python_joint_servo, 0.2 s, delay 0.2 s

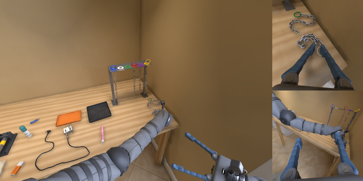R joints -21 38 0 133 112 -50 113, 381 -121 219, 45 88 -12, 86 -39 33, 124. L joints 40 -15 -31 48 146 59 23, 745 -61 20, 72 -5 -69, -7 -100 0, 18. Camera 106 17 702, 79 16 -59, 20 -98 0
right.servo_j([-0.374, 0.659, 0.003, 2.326, 1.953, -0.868, 1.979])
right.gripper.move(0.124)
left.servo_j([0.697, -0.265, -0.546, 0.843, 2.553, 1.035, 0.404])
left.gripper.move(0.018)

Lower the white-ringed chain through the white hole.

left.servo_j([0.601, -0.227, -0.571, 1.010, 2.523, 1.118, 0.367])
